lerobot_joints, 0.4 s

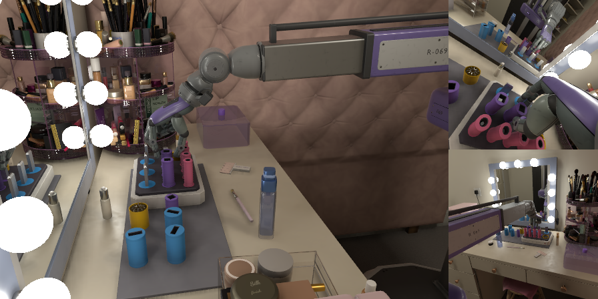R joints 4 86 196 -2 -49 5, 839 -39 107, 1 2 -100, 99 -13 1, 29, tips 14 25 122, 23 69 123, 6 69 123, -8 29 64, -18 31 56. Torso joints 612. Camera 816 745 447, -13 -91 -40, -99 14 0
{"j1.pos": 3.7, "j2.pos": 86.2, "j3.pos": 195.9, "j4.pos": -2.1, "j5.pos": -48.6, "j6.pos": 5.1, "grip.pos": 31, "thumb_x.pos": 14.4, "thumb_y.pos": 24.8, "thumb_z.pos": 121.9, "index_x.pos": 23.5, "index_y.pos": 68.7, "index_z.pos": 123.1, "middle_x.pos": 6.1, "middle_y.pos": 68.8, "middle_z.pos": 123.1, "ring_x.pos": -7.6, "ring_y.pos": 29.5, "ring_z.pos": 64.4, "little_x.pos": -17.6, "little_y.pos": 31.3, "little_z.pos": 56.3, "t1.pos": 611.8}

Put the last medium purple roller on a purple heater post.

{"j1.pos": 2.5, "j2.pos": 88.3, "j3.pos": 193.6, "j4.pos": -2.9, "j5.pos": -50.8, "j6.pos": 6.4, "grip.pos": 39, "thumb_x.pos": 14.5, "thumb_y.pos": 21.8, "thumb_z.pos": 121.8, "index_x.pos": 23.4, "index_y.pos": 73.7, "index_z.pos": 123.1, "middle_x.pos": 6.1, "middle_y.pos": 73.1, "middle_z.pos": 123.1, "ring_x.pos": -8.5, "ring_y.pos": 31.6, "ring_z.pos": 74.4, "little_x.pos": -17.6, "little_y.pos": 31.2, "little_z.pos": 66.2, "t1.pos": 611.8}
